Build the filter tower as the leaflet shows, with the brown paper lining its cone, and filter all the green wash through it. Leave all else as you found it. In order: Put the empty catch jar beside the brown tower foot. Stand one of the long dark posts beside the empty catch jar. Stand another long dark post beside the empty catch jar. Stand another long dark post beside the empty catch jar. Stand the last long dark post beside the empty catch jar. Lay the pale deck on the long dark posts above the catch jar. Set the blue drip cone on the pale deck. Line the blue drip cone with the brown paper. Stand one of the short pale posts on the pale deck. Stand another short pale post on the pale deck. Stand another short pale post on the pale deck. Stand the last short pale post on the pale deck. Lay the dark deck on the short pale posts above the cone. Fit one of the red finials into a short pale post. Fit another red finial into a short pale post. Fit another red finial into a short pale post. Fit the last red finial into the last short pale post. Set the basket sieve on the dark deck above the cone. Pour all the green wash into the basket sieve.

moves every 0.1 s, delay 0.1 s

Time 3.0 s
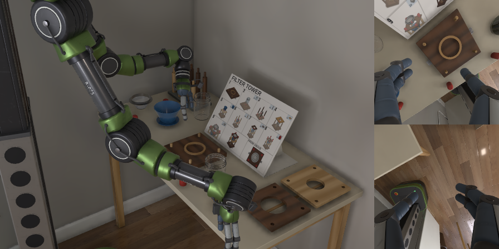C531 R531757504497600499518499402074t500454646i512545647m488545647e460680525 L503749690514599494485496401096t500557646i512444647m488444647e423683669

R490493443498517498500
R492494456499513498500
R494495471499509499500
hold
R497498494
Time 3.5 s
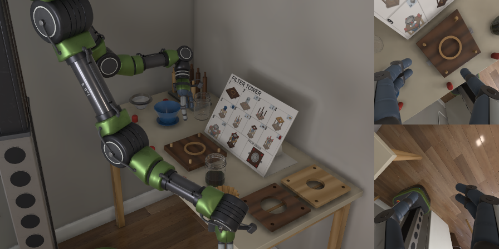C531 R528755488499600498501498400074t500454646i512545647m488545647e460679519 L503749690514599494484497401096t500557646i512444647m488444647e423683669

hold
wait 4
R498498501 L498499500
hold
hold
hold
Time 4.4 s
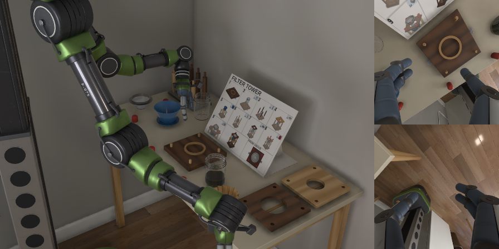C531 R528754487499600498500498400074t500454646i512545647m488545647e459679518 L502749690514599494484497401096t500557646i512444647m488444647e422683669

hold
B502500503
B508500510
L499500501 B518500521
B527500532
B535500542
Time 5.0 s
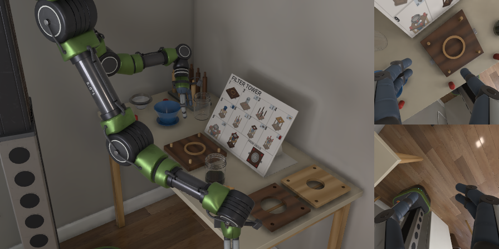C531 R535754493499600498504498400074t500454646i512545647m488545647e464679521 L502749695515599495488497401096t500557646i512444647m488444647e423683671

B542501550
B548502558
B553502563
B556502567
B557502569
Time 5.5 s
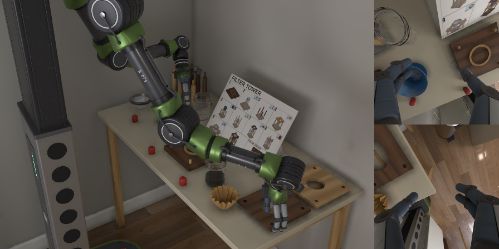C531 R574755533499600498523498403074t500454646i512545647m488545647e496679545 L502749725515599498508497400096t500557646i512444647m488444647e429682684

B557503570
B556503569
B554502565
B549502560
B544501553
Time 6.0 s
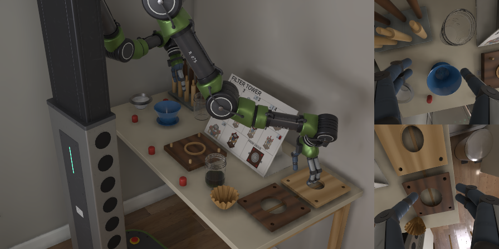C531 R611755596500600497547498412074t500454646i512545647m488545647e535679591 L492750763515599502533496406096t500557646i512444647m488444647e432683706

B537501545
B529500536
B520500526
B512500515
hold
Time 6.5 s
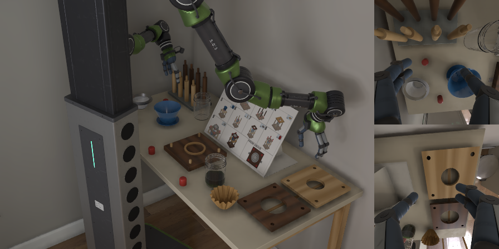C531 R622755626500600497557498418074t500454646i512545647m488545647e546679611 L484750778515599503544496410096t500557646i512444647m488444647e431683714

hold
hold
hold
hold
hold
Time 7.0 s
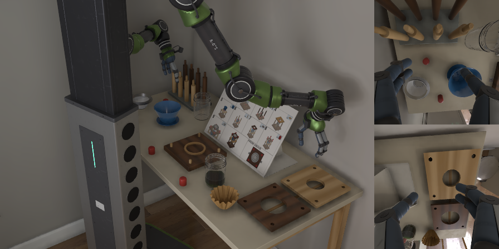C531 R622754626500600497557498418074t500454646i512545647m488545647e547679613 L484749778515599504544497410096t500557646i512444647m488444647e431683715

hold
hold
hold
hold
R499503500e502504501 L499504500e501503502
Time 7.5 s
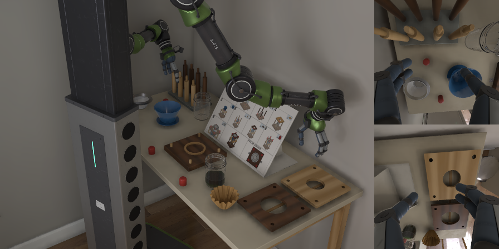C531 R622754627500600497557498418074t500454646i512545647m488545647e547679613 L484749778515599503544497410096t500557646i512444647m488444647e431683715

R499511500e502511501 L499512500e501511502
R499521501e502519501 L499522500e501519502
R499529500e502524500 L499529500e501525502
R499532500e502527500 L499532500e501527502
R499530499e502528500 L499530500e501528502
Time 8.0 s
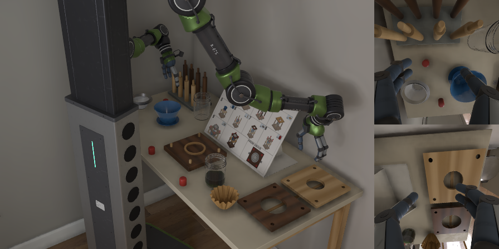C531 R622761627500600497557498418074t500454646i512545647m488545647e548683613 L484756778515599503544497410096t500557646i512444647m488444647e431687715

R499523499e500529500 L499523499e500529501
hold
L499506499
hold
hold
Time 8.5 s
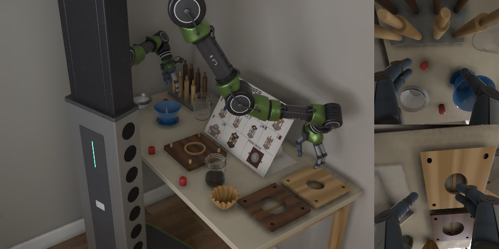C531 R622768627500600497558498418074t500454646i512545647m488545647e547693613 L484763778515599503544497410096t500557646i512444647m488444647e431696715

hold
hold
L506496494
L513491486500499501500
L525483474499498502500
L534477463499496504500
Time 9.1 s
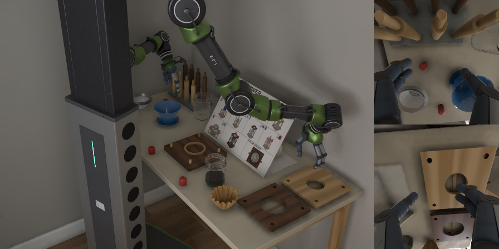C531 R622768627500600497557498418074t500454646i512545647m488545647e547693613 L486762777514599504544497410096t500557646i512444647m488444647e431697714

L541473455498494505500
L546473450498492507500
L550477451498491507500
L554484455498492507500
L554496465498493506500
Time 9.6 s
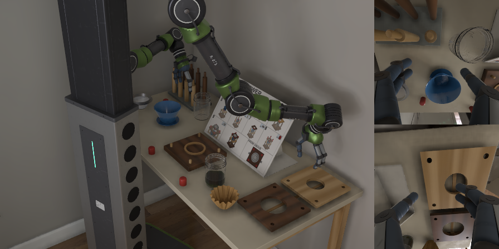C531 R622768627500600497557498418074t500454646i512545647m488545647e547693613 L501753761507600503551499414096t500557646i512444647m488444647e435699707

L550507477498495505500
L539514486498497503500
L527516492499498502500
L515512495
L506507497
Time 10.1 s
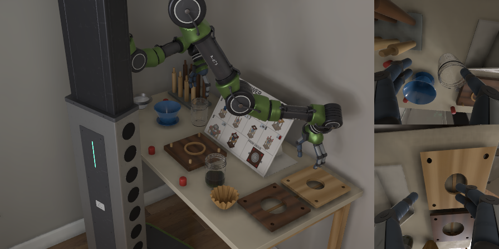C531 R622768627500600497558498418074t500454646i512545647m488545647e547693613 L519755752499600501557501418096t500557646i512444647m488444647e444695708

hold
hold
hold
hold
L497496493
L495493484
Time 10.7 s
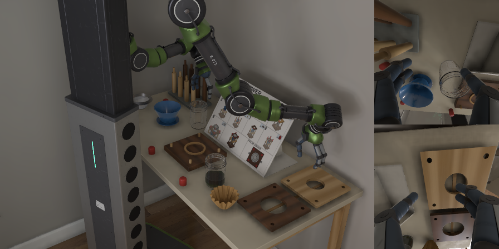C531 R622768627500600497557498418074t500454646i512545647m488545647e547693613 L520757751499600501557501418096t500557646i512444647m488444647e446695708

L493489469499500499500
L490488458
L489492453
L489499455499500500500
L491506465
